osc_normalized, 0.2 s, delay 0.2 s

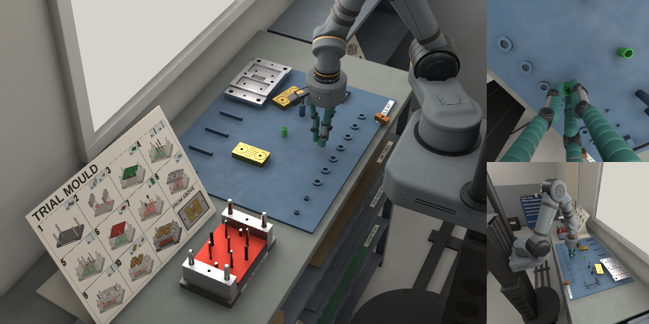R 374 -23 49, 0 0 -100, 100 8 0, 14. Base. Camera -127 1411 1331, 34 -66 -67, -89 -45 -1

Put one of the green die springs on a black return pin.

[0.053, 0.287, 0.082, 0.010, -0.001, 0.086, 1.00, 0.000, 0.000, 0.000]
